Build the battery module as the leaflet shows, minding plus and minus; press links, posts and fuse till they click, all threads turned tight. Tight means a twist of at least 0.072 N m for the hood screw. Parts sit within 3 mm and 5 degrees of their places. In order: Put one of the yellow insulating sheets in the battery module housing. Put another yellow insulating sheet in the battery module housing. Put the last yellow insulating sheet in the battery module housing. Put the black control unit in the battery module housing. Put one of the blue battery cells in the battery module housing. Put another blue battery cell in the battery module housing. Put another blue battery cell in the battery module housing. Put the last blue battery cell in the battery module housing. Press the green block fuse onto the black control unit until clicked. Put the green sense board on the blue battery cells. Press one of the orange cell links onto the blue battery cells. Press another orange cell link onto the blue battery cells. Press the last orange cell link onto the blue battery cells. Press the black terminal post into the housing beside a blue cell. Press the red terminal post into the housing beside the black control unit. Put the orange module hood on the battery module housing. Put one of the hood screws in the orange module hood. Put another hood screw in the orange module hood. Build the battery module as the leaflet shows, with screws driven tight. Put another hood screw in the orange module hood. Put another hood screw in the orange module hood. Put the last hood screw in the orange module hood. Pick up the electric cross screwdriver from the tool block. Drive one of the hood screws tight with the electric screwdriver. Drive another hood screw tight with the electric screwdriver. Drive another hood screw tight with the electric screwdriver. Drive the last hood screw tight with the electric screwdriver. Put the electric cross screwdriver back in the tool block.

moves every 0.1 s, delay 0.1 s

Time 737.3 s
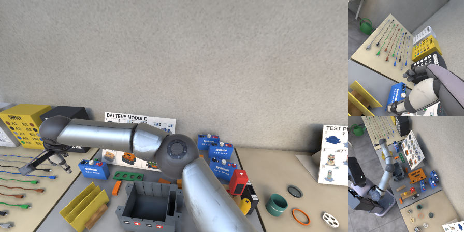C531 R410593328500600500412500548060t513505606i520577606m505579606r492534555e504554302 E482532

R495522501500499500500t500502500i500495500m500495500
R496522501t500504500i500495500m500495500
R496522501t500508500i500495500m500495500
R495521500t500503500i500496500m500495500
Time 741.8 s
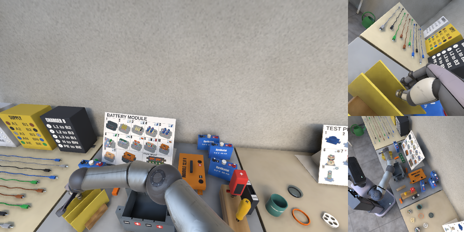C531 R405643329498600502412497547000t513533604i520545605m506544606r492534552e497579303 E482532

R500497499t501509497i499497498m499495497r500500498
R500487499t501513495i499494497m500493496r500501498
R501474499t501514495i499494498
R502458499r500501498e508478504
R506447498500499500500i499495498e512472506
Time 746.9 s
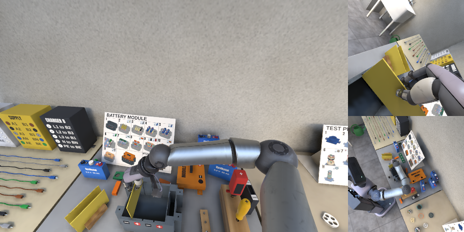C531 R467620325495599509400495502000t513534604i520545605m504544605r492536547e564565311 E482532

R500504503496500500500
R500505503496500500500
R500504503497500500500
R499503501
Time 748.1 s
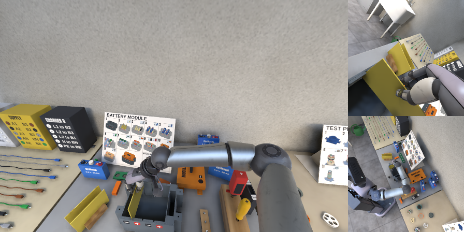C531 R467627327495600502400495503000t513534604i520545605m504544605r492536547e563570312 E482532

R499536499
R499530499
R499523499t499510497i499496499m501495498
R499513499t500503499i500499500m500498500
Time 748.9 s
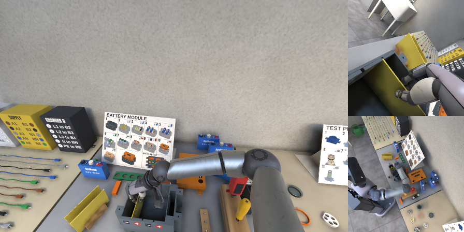C531 R467643327495600502400495503002t513532605i520546605m504545606r492536547e560575313 E482532

Rt500493500i500506500m500508500r500499504
Rt500495500i500505500m501506500r500498505
Rr500498506
Rr500499505
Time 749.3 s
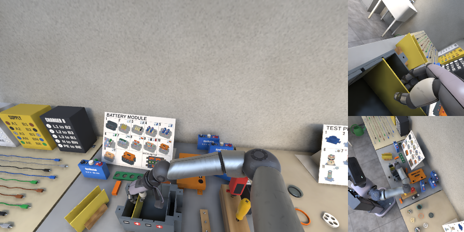C531 R467643326495600502400495503014t512526605i520552605m504552606r492535550e561575313 E482532

hold
Rm501501499r500500502
hold
Rr500500501
hold
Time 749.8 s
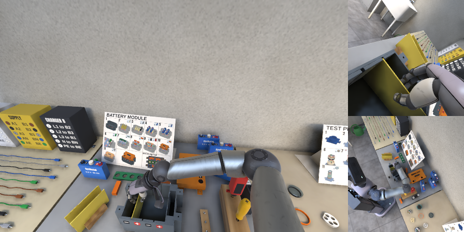C531 R467643326495600502400495503016t512525605i520554605m505554605r492534555e561575313 E482532

hold
R499489499e503498499
R499478499e505494498
R496468499500501500500e504489498
R492466498500502500500t500499500i500501500
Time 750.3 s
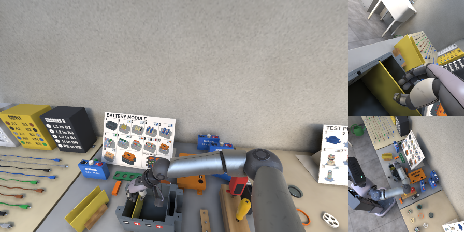C531 R467639326495600502400495503017t512525605i520554605m506554605r492534556e561575313 E482532

R483472499500504500500
R472480499500506499500m500501500
R456489499499510499500
R442495498499513498500t500499500i500501500e443490509
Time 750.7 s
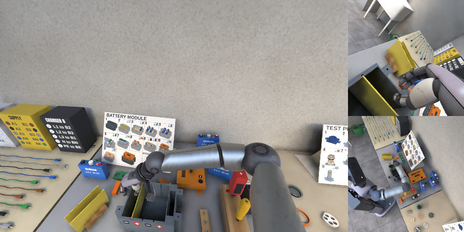C531 R460631327495600502400495508018t512524605i520555605m506555605r492534556e558570314 E482532

R431499498499516498500e431492506
R425500497499518498500t500499500i500501500m500501500e423497501
R422500497499518498500e420500494
R423500497499518498500t500499500i500501500e420502486
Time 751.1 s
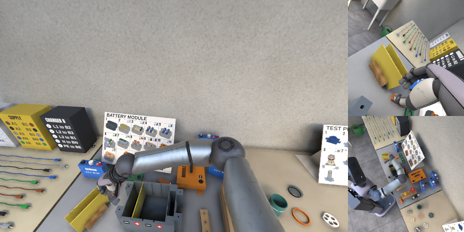C531 R438630326498600500404498526020t512523605i520556605m506556605r492534556e537567316 E482532

R431500497500516499500e428506482
R443502497500514499500e441508480
R461507498500510500500
R477512499
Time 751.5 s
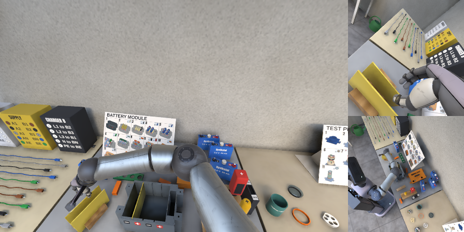C531 R418630326500600500409500542021t512522605i520556605m506556605r492534556e513569311 E482532

R489511500501503500500
hold
hold
hold
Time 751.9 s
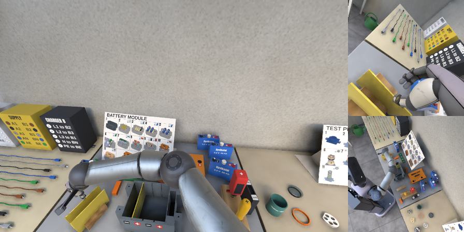C531 R412634326500600500412500547021t512522605i520556605m506556605r492534556e505571308 E482532

hold
R501500499
R501502499
R502510498501500502500
R503519496
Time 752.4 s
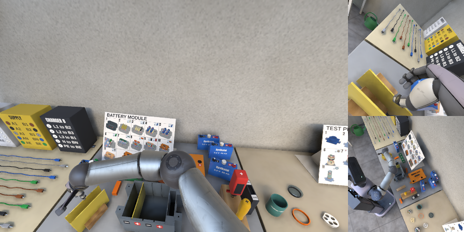C531 R412634326500600500412500547021t512522605i520556605m506556605r492534556e505571308 E482532

R503524497501500502500
R502523498501500501500
R501516498
R500508499
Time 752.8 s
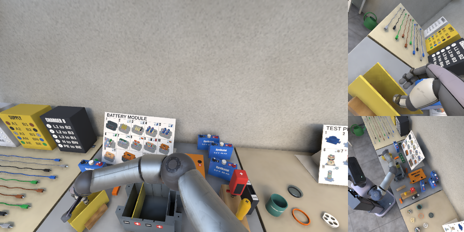C531 R413642325498600501412498547021t512522605i520556605m506556605r492534556e506574308 E482532

hold
Rt500505500i500496500m500496500
Rt500506500i500495500
Ri500495500m500496500
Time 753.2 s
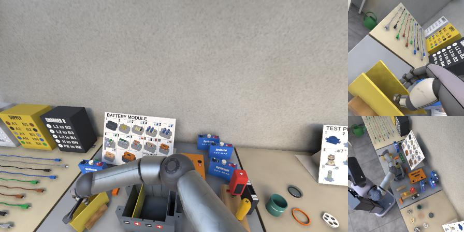C531 R413643325498600502412497547018t512524605i520555605m506555605r492534556e505575308 E482532

Rt500505500i500495500m500495500
Rt500505500i500495500
Rt500505500i500495500m500495500
Rt500505500i500494500m500495500
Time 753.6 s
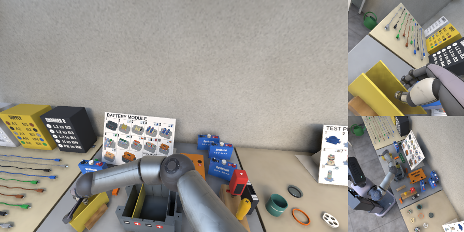C531 R413643325498600502412498547007t512530605i520549605m506550605r492534556e505575308 E482532

Rt500505500i500494500m500495500
Rm500495500
Rt501505498i499498498m500499499
Rt501509496i498497498m499498498r500500498
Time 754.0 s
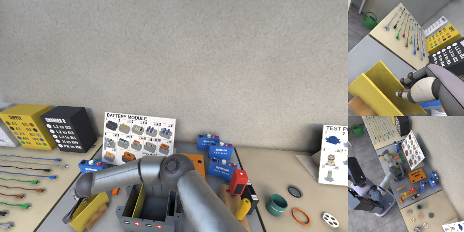C531 R413643325498600502412497547000t512532606i521545606m506545606r492534556e505575308 E482532

Rt501510496
Rt501510497i499495499m499496499r500500497
Rt501509498
hold
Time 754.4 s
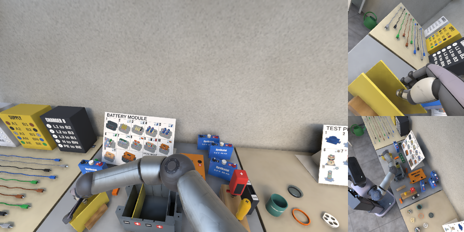C531 R413643325498600502412498547000t512534605i520546606m505546605r492534553e505575308 E482532

Ri498494498m500496498r500500498
hold
R501500499
Rr500500498
hold
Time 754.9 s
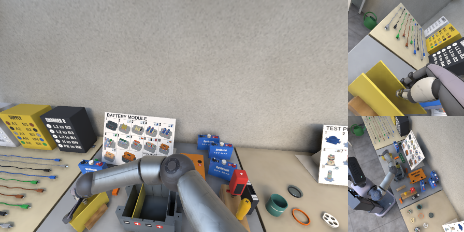C531 R413643325498600502412497547000t512534605i520545606m505545605r492534551e505575308 E482532

hold
hold
R500488499t501513495i499493497m500495497r500501499e504496501
R501474499t502516493i498491496m500493496e505489502
R502456499r500501499e509481503
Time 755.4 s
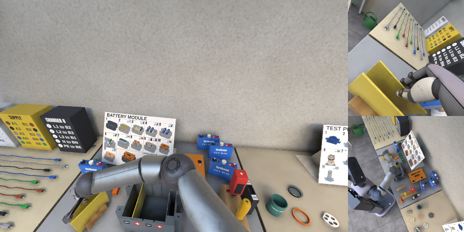C531 R413643325498600502412498547000t512534605i520545606m505545605r492534549e506574308 E482532

R506443499500499500500r500501499
R516434498500497500500i498492497r500501499
R528431498501495500500
R546439498502492500500e553467510
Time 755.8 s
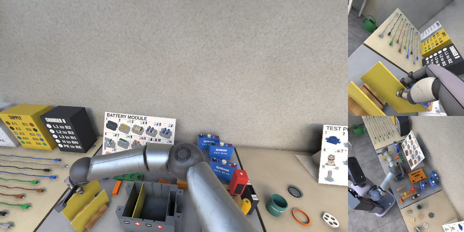C531 R416623325498600502411497545000t512534605i520544606m506545605r492536548e510566309 E482532

R562453498502490500500e567476511
R574472499502488500500e578488510
R581488499502487499500e583496505
R583500498502486499500e584507500
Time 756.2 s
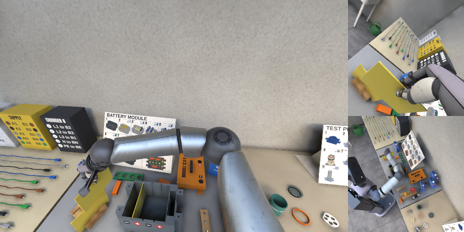C531 R436608325497600504406496535000t512534605i520544606m506545605r492536548e530556313 E482532

R583507497502486499500
R582510497502487499500
R577512497502488499500
R560517497501490499500
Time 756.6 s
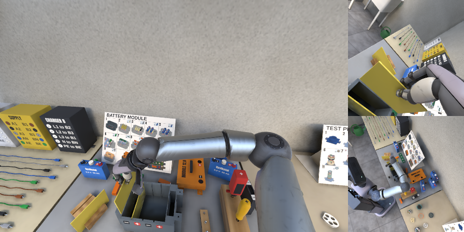C531 R464610325497600507402496520000t512534605i520544606m506545605r492536548e558559311 E482532

R539521498500493499500e536520487
R519518499
R506511500
hold
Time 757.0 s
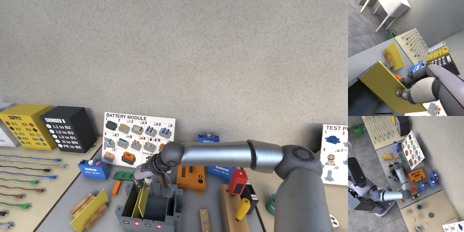C531 R477616324497600507401496512000t512534605i520544606m506545605r492536548e573565306 E482532

hold
hold
hold
R499501499500501499500
R498502499500503499500
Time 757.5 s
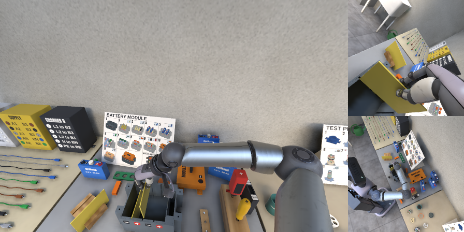C531 R477617324497600507401496512000t512534605i520544606m506545605r492536548e574565306 E482532

R498503499500504500500
R498503498500504500500
R499504499
R499504499
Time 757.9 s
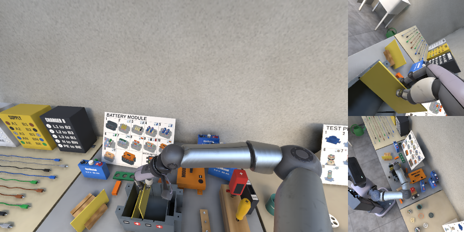C531 R477618324498600507401497516000t512534605i520544606m506545605r492536548e574565306 E482532

R499505499
R499505498
R499504498
R499503498499500500500
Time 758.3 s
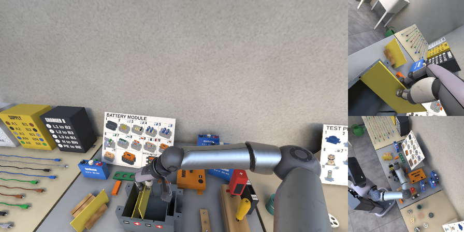C531 R477619324498600507401497517000t512534605i520544606m506545605r492536548e573566306 E482532

R499503499498500500500
R499504501497500500500
R499504502496500500500
R499505503496500501500
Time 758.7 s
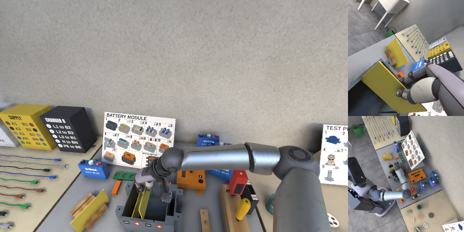C531 R477621324498600505401497517000t512534605i520544606m506545605r492536548e573566307 E482532

R499504503496500501500
hold
hold
R499500499
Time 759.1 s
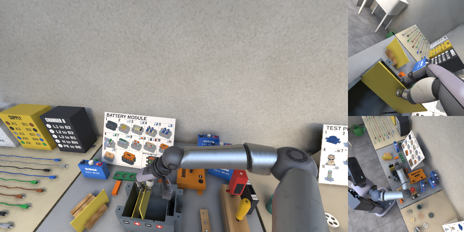C531 R477623325497600500401497517000t512534605i520544606m506545605r492536548e573568307 E482532

hold
hold
R500510499
R500520499
R499530499
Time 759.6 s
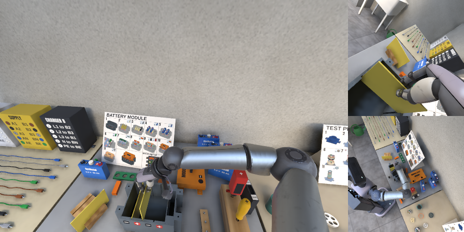C531 R477624325497600500401497517000t512534605i520544606m506545605r492536548e573568307 E482532

R499534499
R499537499e494516505
R499535499e496517504
R499529499
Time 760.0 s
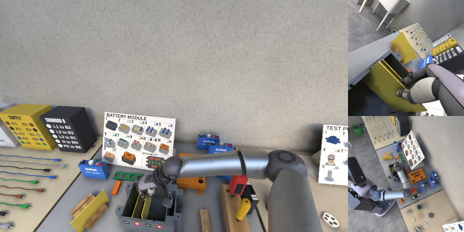C531 R477636325497600500401497517000t512534605i520544606m506545605r492536548e572572308 E482532

R499522499t502512496i499495498m499494497r500500499
R499513499t501504499i500498499m499498499r500500499
Rt500499500i500501500m500501500r500500501
Rt500498500i500502500m500502500r500500501
